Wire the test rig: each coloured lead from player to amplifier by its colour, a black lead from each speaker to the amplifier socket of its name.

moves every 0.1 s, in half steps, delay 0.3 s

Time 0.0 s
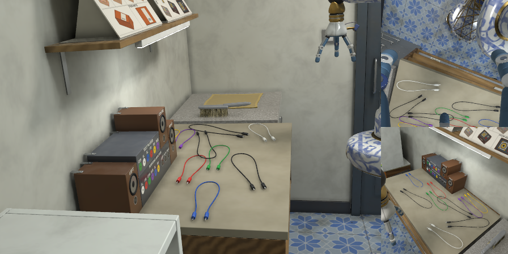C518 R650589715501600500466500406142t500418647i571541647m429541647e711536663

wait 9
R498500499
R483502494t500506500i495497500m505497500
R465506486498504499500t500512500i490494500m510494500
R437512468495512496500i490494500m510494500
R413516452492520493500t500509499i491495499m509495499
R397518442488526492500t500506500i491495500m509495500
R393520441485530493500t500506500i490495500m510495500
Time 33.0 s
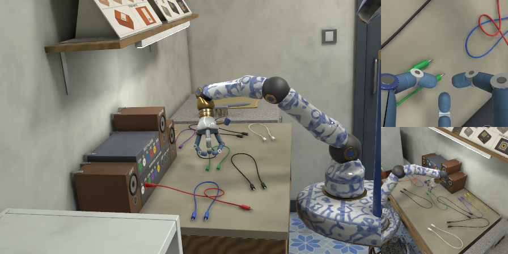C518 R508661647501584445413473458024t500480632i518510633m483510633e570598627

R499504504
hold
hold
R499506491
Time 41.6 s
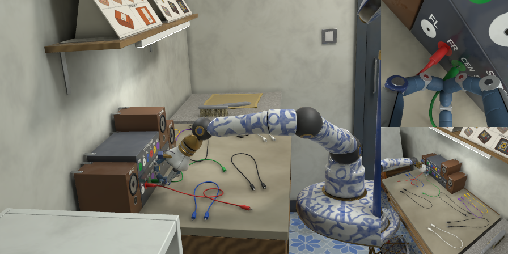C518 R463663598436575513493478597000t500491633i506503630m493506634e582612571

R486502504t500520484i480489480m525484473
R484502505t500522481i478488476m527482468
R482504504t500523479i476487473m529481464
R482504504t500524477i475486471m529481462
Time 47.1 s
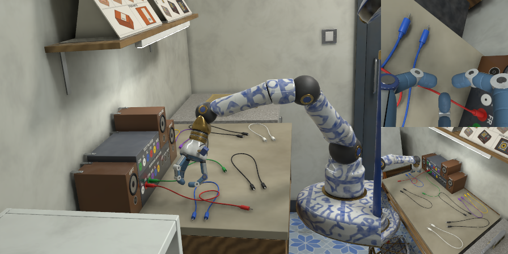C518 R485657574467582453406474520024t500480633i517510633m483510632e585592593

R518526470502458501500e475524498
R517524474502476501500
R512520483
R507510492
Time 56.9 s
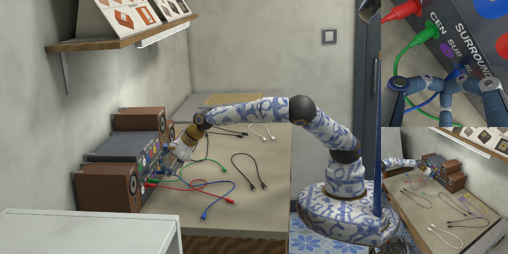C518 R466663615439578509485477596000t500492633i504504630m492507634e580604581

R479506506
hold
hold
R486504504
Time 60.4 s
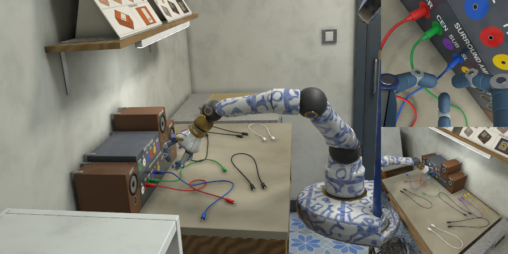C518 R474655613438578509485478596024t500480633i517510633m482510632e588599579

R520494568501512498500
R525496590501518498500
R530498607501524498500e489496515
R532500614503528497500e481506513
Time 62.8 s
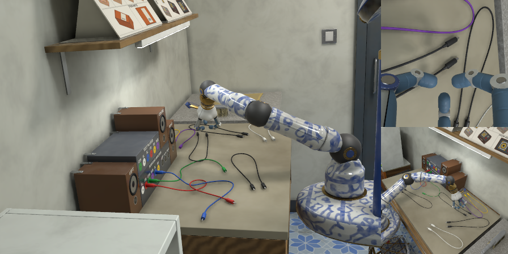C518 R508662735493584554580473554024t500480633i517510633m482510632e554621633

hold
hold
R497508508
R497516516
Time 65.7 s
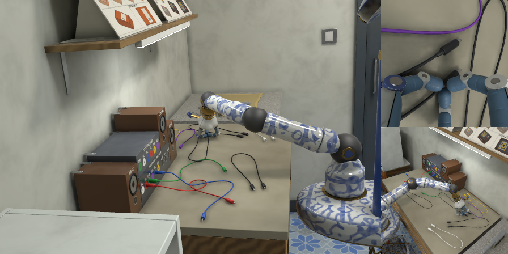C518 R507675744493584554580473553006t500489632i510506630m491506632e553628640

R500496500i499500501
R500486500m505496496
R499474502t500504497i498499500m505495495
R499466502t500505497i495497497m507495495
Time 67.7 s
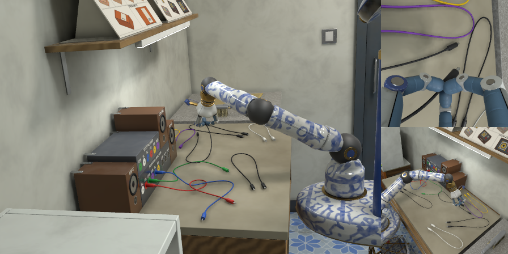C518 R505656727485583554574474561001t500491632i506504628m492506632e556617629

R489498370499462502500
R489498374499462502500e566458427
R487498374499460504500e570460437
R487496374499460504500
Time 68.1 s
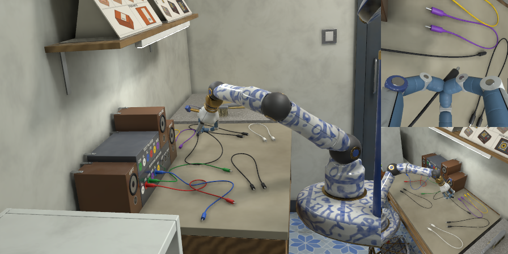C518 R502655699470582549557474578001t500491632i505503629m492507633e566606604

R487496374499460504500
R487498375499462504500
R480498375497464503500
R471498379497464503500e542486482
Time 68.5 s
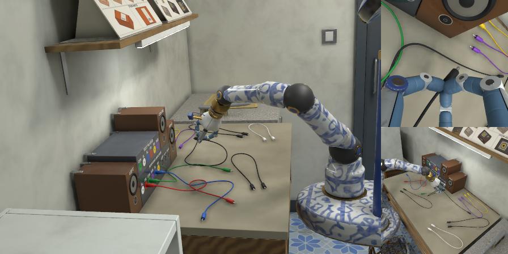C518 R499655672454580538532476591001t500491632i505504629m492507633e581597590

R448500390497466503500
R429502411497470501500
R422518449497476501500
R431532485497484503500
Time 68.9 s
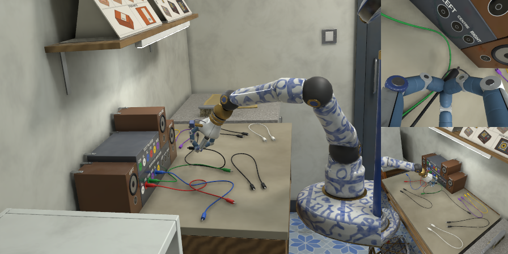C518 R493654645443579523507477597001t500491632i505504629m492507633e594592584

R452534505
R475526506499498502500
R490514505i495496496m511492491
Rt500507496i496497498m509493493
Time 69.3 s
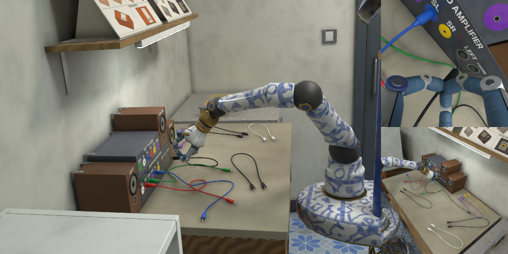C518 R478659635440579513492478597001t500491632i505504629m492507633e587595587

hold
Rm509492493
R497500501
R493498502499496502500
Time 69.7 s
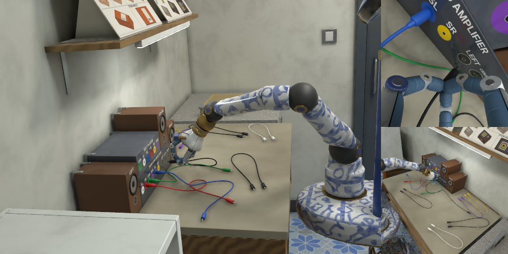C518 R476661636439579513492478597001t500491633i506504629m492507633e583596588

R487498502501494503500
R484500503501494503500
R486502504501496503500
R489504507
R492504506
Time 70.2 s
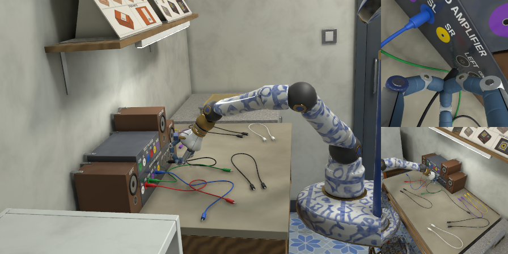C518 R475661636438578511490478597001t500491633i506503630m492507633e583596589

R494506504
R494506504
R495504503
R493502502
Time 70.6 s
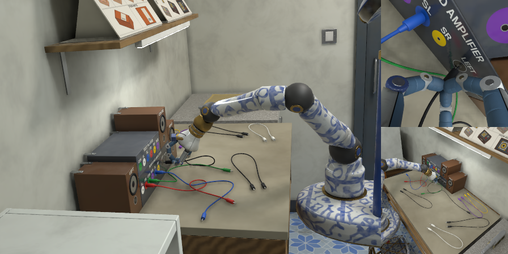C518 R472662637437577511489477597001t500491633i506503630m493507633e581597591

R491498501t500509494i494496496m511491491
R491498503i493496495m512491490
R493498502t500511493i492495494m513490489
hold
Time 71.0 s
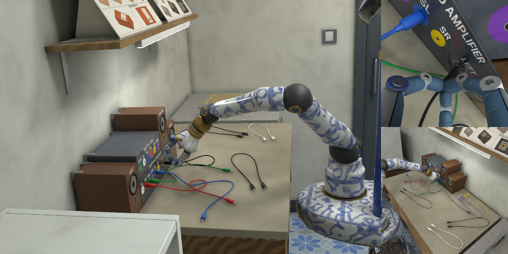C518 R471663637437577511489477597001t500491633i506503630m492506633e580598591

R495500503
Rm514490488
hold
Rt500517486i484491485m521486478
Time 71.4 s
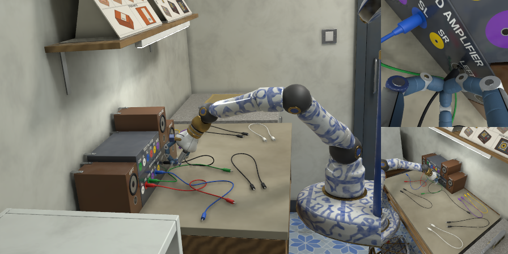C518 R470662637437577511488477597001t500491633i505503630m492506634e579598591

R494500504t500524478i477486473m528482465
R492500506t500524477i476486472m529481463
R489502507
R487502506i477486473
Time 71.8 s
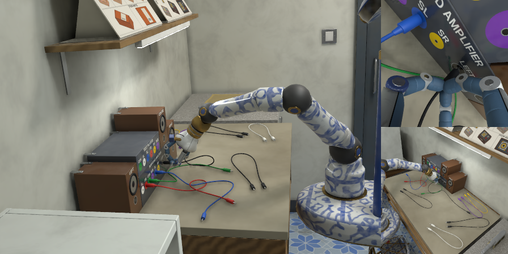C518 R470663637437577511488477597000t500492633i505503630m492506633e579598591

R485502506
R484502505e485514499
R481504506
hold
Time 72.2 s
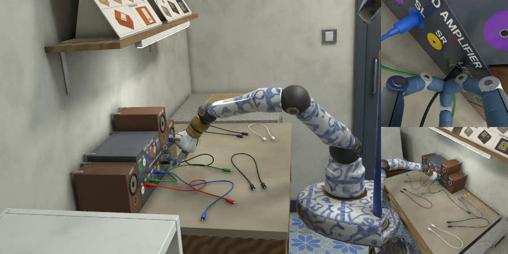C518 R469663638437577511488477597000t500492633i505503629m493507634e578599592

hold
R486502504
R495500503
R499500502
R504498501
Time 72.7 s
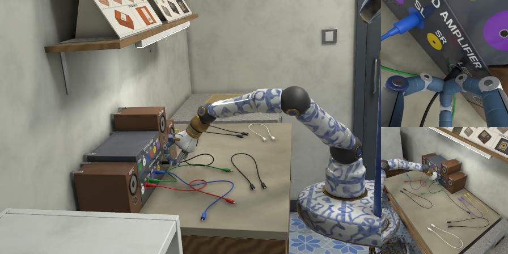C518 R469663638438577510488477597000t500492633i505503629m492507633e577600592

R504498501
Rt500523479i478487475m528482466
Ri477486474m528481464
Rt500524477i476486472m529481462
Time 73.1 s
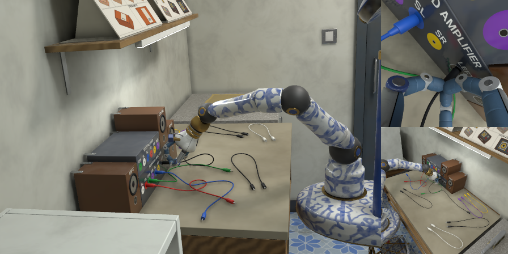C518 R470663638437577511488477597000t500492633i505503629m493507634e578599591

hold
Rt500521480i479487477m526482468
Rt500508491i492494491m513490484
Rt500493498i507503501m496500496
Rt500488500i513506503m490503499
Rt500487501m488504500
hold
Rt500497500m496502501
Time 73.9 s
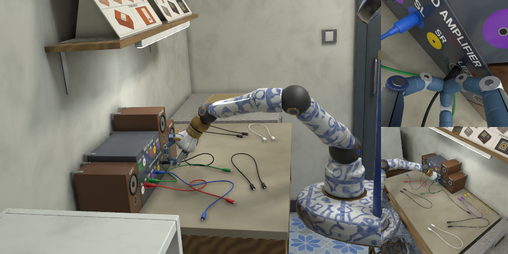C518 R470663638437577511489477597001t500491632i506503629m493507633e578599591

Rt500501499
R502500501t500502500i500501500m501500500
R504500499t500501500
R511496497
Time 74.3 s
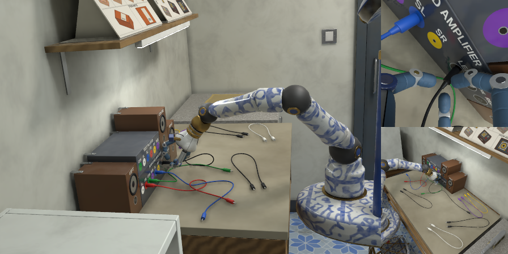C518 R470662638437577511489477597025t500479633i517509632m482510633e579598591

R518492497
R523482495
R525474494
R527468496
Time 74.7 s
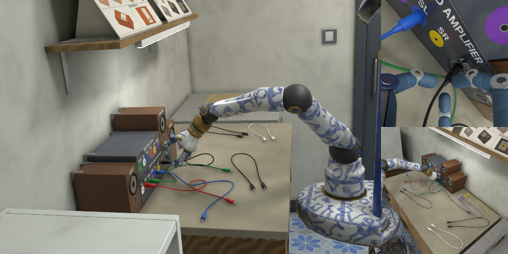C518 R472662638437577511489477597024t500480632i517510632m483510633e580598591

R525470496
R516478497
hold
hold
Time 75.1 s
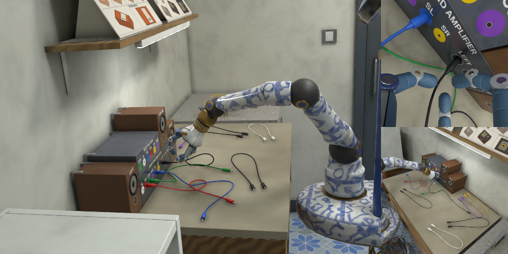C518 R477656637437577511489477597024t500480632i517510632m483510633e585594590

hold
R503500499
R515498492500496500500
R530496485500490500500e532480500
R552496477501474498500
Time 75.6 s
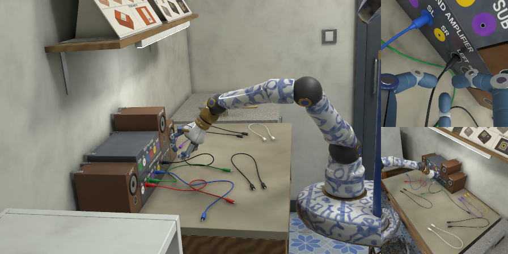C518 R478655636437577511489477597024t500480632i517510632m483510633e588592590

R565500471501454496500
R569502470502442494500
R567504470504436495500
R561504470504436495500
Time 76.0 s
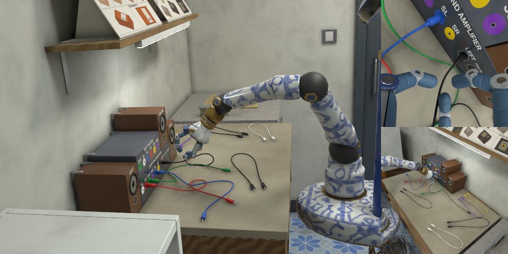C518 R485654633437577505480477595024t500480632i517510632m483510633e594587592

R557502475504438495500e517486544
R555504474504436495500e505494529
R553504475503436497500e495498522
R550504477503436497500
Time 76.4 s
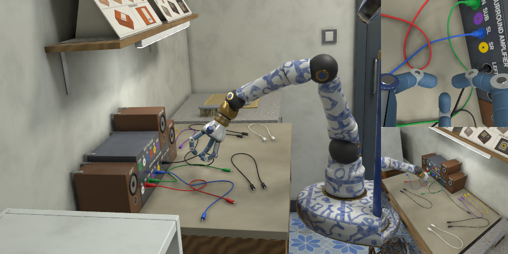C518 R499655626442579480441475577024t500480632i517510632m483510633e605578608

R550504477503436497500
R551504475504436499500
R553502475504436499500
R553502473504436499500
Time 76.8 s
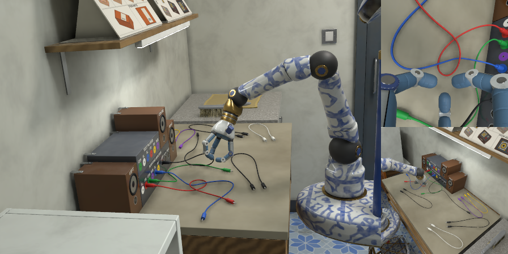C518 R511656620457581459412474540024t500480632i517510632m483510633e606577613

R554506472504436499500
R559510469504436499500e490504492
R561514468502438501500e494502492
R559524469502446501500e498502493
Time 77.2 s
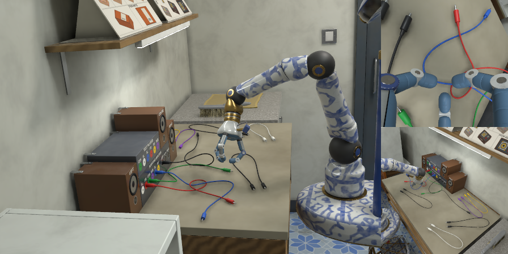C518 R523656614479582447404473496024t500480632i517510632m483510633e605577615

R551532475503458499500
R537528483503476499500
R525520489
R512510496
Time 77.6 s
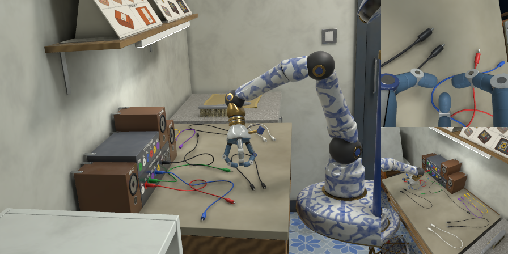C518 R536660607502583445415472455024t500480632i517510632m483510633e604577614

hold
hold
hold
R500508494
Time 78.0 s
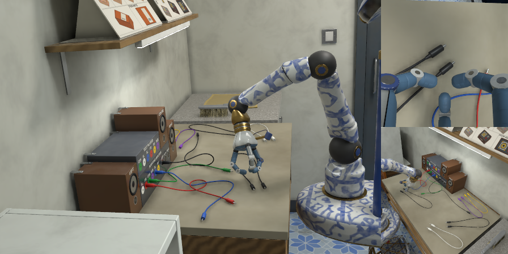C518 R542664605508584446420473446024t500480632i517510632m483510633e606577614

R501516485
R503522480
R503528478
R501530485
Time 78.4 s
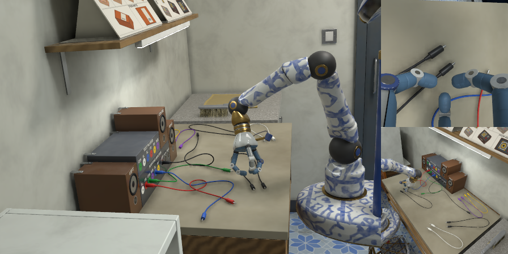C518 R542666604508584446420473446024t500480632i517510632m483510633e605577614

R500528494
R501522498
R500516500
hold
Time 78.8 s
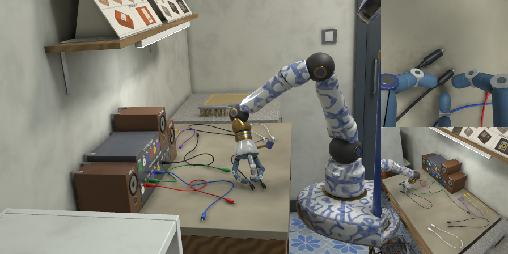C518 R542672600508584446420473446024t500480632i517510632m483510633e604578612

R500504500
hold
hold
Rt500504501i496497500m504497500
hold
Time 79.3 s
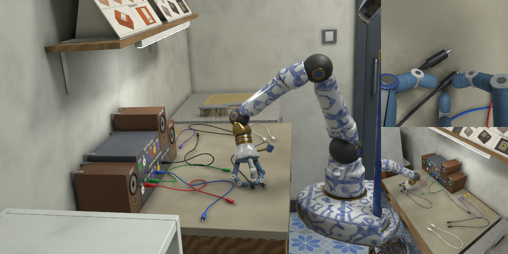C518 R542674600508584446420473446023t500481632i517510632m483511633e602578611

Rt500504500m504497500
Rt500505500i496498500m504497500
Rt500504500i498499500m504497500
Rt500504500i500501500m504497500
Rt500504500i500501500m505498500
